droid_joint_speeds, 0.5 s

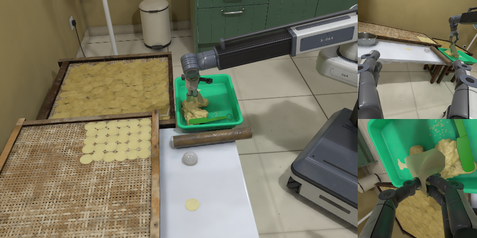R joints 41 82 252 -30 -91 -69, 450 -676 155, -43 -30 -85, 74 42 -52, 0, tips 0 -1 144, 12 11 146, -12 11 147. L joints 26 60 12 88 -86 -19, 504 124 226, 48 -87 -7, -85 -49 18, 126, tips 0 75 145, 12 -74 147, -12 -74 147. Torso joints 348. Camera 1333 95 1010, -53 -53 -66, -67 74 -5

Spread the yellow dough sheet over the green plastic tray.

[-0.07, -0.05, 0.009, -0.03, 0.00, 0.03, 1.00, 0.000, 0.000, 0.000, 0.000, 0.000, 0.000, 0.000, 0.000, 0.000, 0.00, 0.00, 0.000, 0.00, 0.00, 0.00, 0.00, 0.000, 0.000, 0.000, 0.000, 0.000, 0.000, 0.000, 0.000, 0.000, 0.000]
